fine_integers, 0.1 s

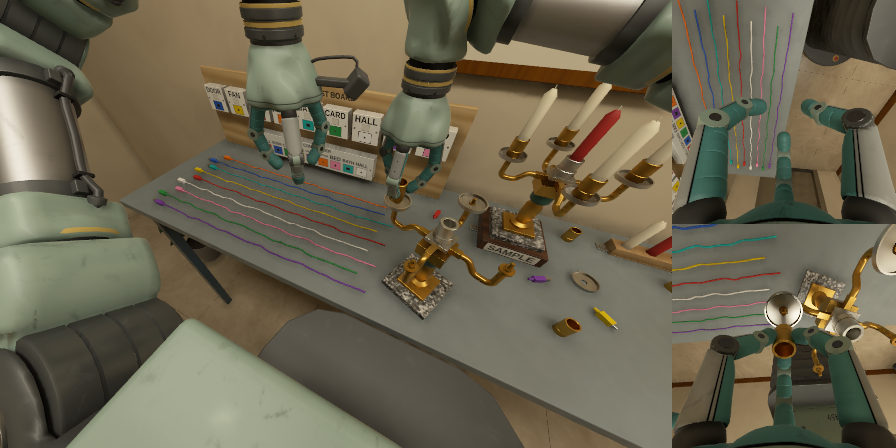R 433 76 255, 0 0 -100, -58 -81 0, 20, tips 0 -18 146, 15 9 147, -16 9 146. L 343 226 308, 0 0 -100, -78 -63 0, 46, tips 0 31 146, 27 -15 146, -27 -16 147. Base. Camera 97 37 499, 61 30 -73, 44 -90 0
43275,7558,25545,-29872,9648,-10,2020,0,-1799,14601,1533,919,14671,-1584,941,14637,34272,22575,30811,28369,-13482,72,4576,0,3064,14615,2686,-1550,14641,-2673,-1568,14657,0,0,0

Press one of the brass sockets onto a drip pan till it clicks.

43278,7364,25554,-29872,9648,-9,532,0,-399,14001,-367,-381,13471,316,-59,13437,34272,22569,30813,28383,-13492,66,4606,0,3081,14618,2683,-1536,14646,-2687,-1588,14659,2,-7,-1
